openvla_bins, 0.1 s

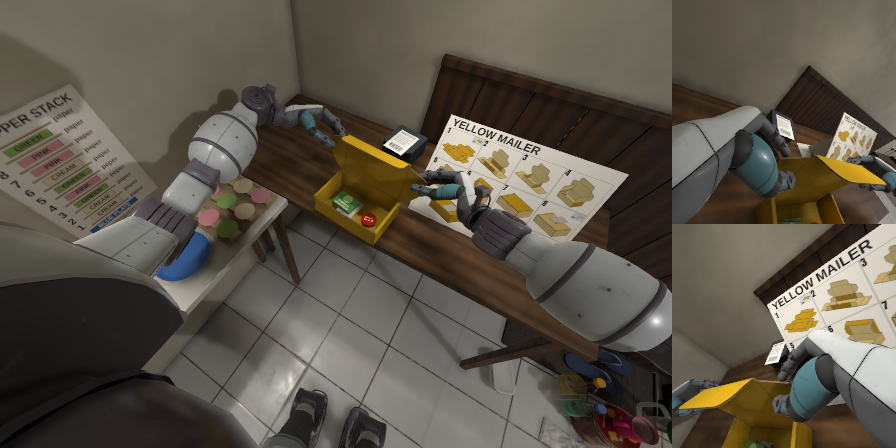R 233 -110 736, -75 -21 63, 61 -60 52, 25, tips 21 35 153, 29 81 155, 6 81 155. L -3 -262 830, 70 71 2, -60 60 -52, 25, tips 21 -35 153, 30 -81 155, 6 -81 154. Base. Camera 1521, 0 -54 -84

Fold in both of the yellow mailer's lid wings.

128 128 128 128 128 128 48 128 129 128 128 125 128 128 126 128 128 128 128 128 128 128 49 128 126 128 128 130 127 128 128 128 128 128 128
